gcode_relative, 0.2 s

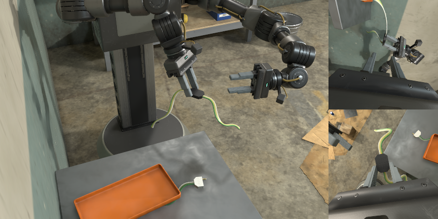R 626 11 166, 34 25 -91, 65 -76 4, 34. L 631 154 153, -18 -98 2, -3 3 100, 40. Camera 1428 -352 809, -73 25 -64, 34 94 -2

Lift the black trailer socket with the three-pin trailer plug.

T1 G91 G1 X-19.4 Y16.1 Z0.1 A0.0 B-0.2 C1.1 S1.0
